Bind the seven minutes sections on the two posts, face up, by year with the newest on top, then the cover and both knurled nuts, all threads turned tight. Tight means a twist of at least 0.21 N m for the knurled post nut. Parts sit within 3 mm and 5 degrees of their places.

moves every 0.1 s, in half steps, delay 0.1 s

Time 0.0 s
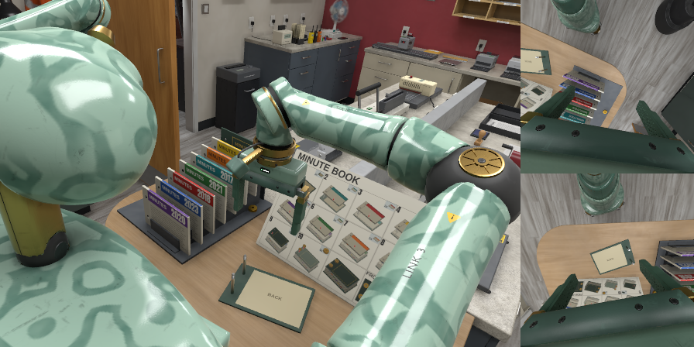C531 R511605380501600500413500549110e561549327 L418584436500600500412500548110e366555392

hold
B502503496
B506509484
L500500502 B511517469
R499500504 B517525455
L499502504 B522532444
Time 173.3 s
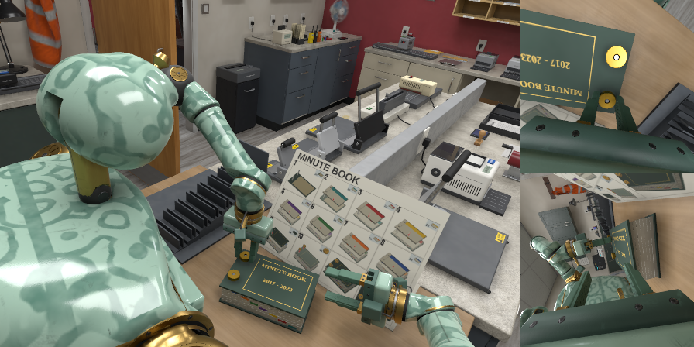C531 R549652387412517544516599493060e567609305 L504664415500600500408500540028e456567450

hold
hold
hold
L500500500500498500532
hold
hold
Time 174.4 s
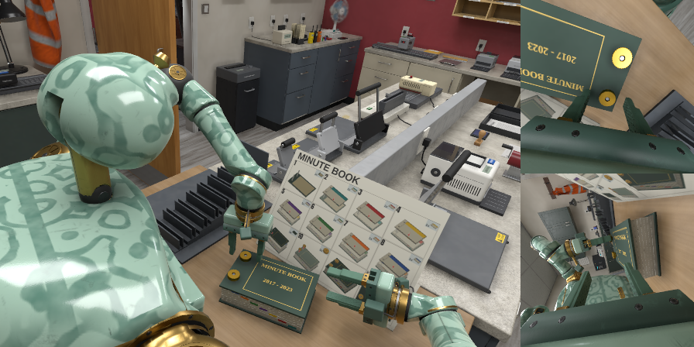C531 R550650386412517544515599492060e568608304 L504662415500600500404500529060e455566450

R516464471 L484416512
R517464470 L462414526
R514468475 L443424541
R508474481 L428438554e392488529
R506484488 L423448558e385512534
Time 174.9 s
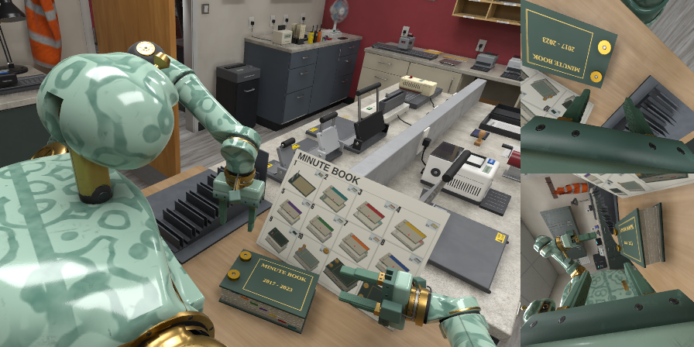C531 R554643379412517545516598492060e569603297 L497643420501600500404501529060e440556452

R504492495 L428456554e392524529
L443466543e416530521
L460478530e444524512
L478488517
hold
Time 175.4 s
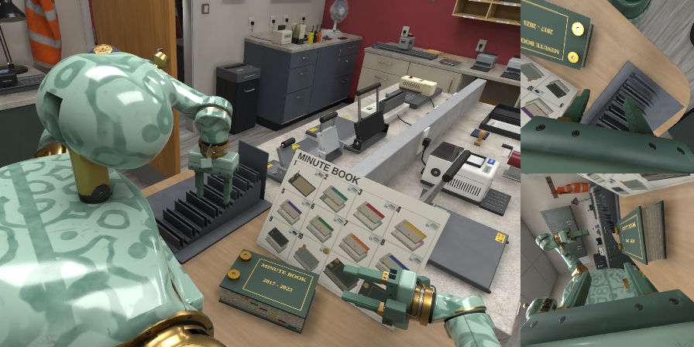C531 R555640378412517544516598492060e570602296 L481632433501600500404501529060e415561459

hold
hold
hold
hold
hold
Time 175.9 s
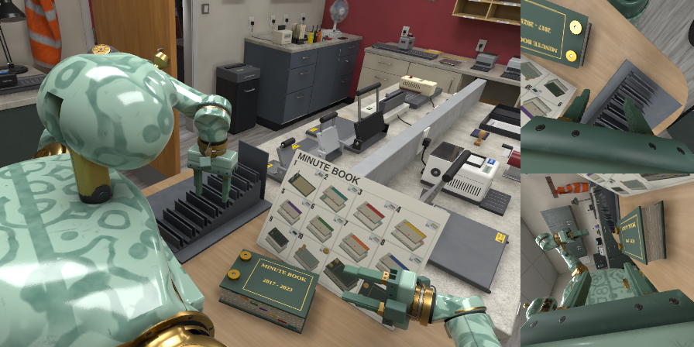C531 R555640378412517544515599492060e570602296 L480632433500600500404500529060e414561459

hold
hold
hold
hold
hold
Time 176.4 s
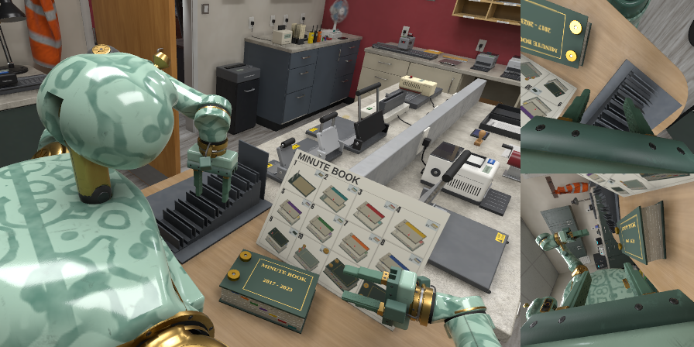C531 R555640378412517544515599492060e570602296 L480632433500600500404500529060e414561459

done
